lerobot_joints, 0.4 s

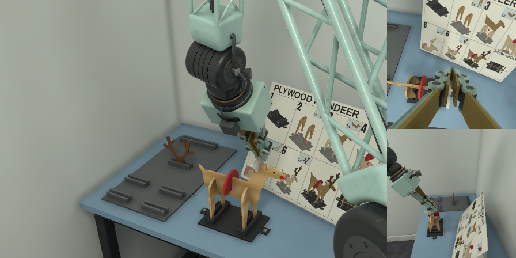R joints 33 34 137 68 -28 -15, 465 -464 230, 1 -53 -85, -100 -2 0, 5. Torso joints 162. Camera -16 448 845, 53 -71 -47, -82 -56 -8
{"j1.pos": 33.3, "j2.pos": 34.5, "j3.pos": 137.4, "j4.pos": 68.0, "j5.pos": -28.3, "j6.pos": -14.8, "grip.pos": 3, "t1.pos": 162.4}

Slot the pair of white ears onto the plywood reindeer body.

{"j1.pos": 33.8, "j2.pos": 35.4, "j3.pos": 137.6, "j4.pos": 65.0, "j5.pos": -28.3, "j6.pos": -11.9, "grip.pos": 0, "t1.pos": 162.3}
